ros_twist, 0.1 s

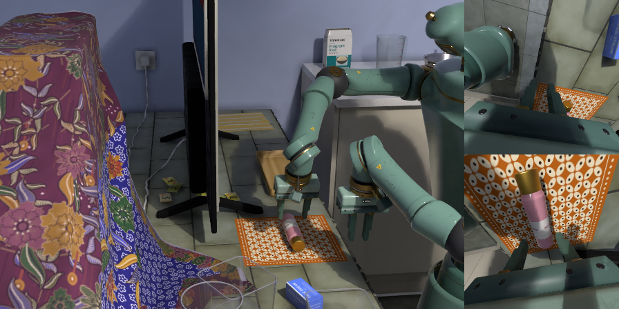R 563 -30 62, 1 -30 -95, 100 1 1, 56. L 448 178 103, 1 -10 -100, 100 0 1, 23. Base. Camera 863 1388 776, -9 -93 -35, -100 10 0

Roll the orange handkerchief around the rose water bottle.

right_twist: {linear: {x: -0.121, y: -0.136, z: 0.023}, angular: {x: 0.61, y: 0.01, z: 0.01}}
right_gripper: {position: 0.056}
left_twist: {linear: {x: 0.009, y: -0.104, z: -0.076}, angular: {x: 0.00, y: 0.00, z: 0.00}}
left_gripper: {position: 0.023}
cmd_vel: {linear: {x: 0.000, y: 0.000}, angular: {z: 0.00}}
